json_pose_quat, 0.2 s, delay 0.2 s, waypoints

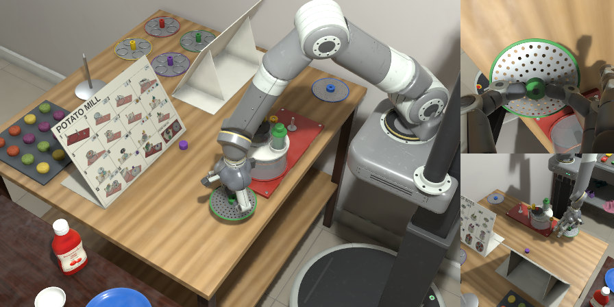R 433 287 64, 4 -2 -100, 87 -49 5, 25, tips 0 -27 157, 30 102 173, 0 21 160, -30 100 174. Camera -149 1188 1373, 38 -58 -72, -84 -55 0
{"arm": {"position": [0.433, 0.287, 0.064], "rotation": [0.019, 0.863, 0.505, 0.015], "gripper": 0.025, "thumb": [0.000, -0.027, 0.157], "index": [0.030, 0.102, 0.173], "middle": [0.000, 0.021, 0.160], "ring": [-0.030, 0.100, 0.174]}}

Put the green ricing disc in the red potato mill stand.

{"arm": {"position": [0.433, 0.287, 0.164], "rotation": [0.021, 0.866, 0.499, 0.013], "gripper": 0.011, "thumb": [0.000, -0.023, 0.156], "index": [0.030, 0.100, 0.175], "middle": [0.000, 0.013, 0.157], "ring": [-0.030, 0.098, 0.175]}}
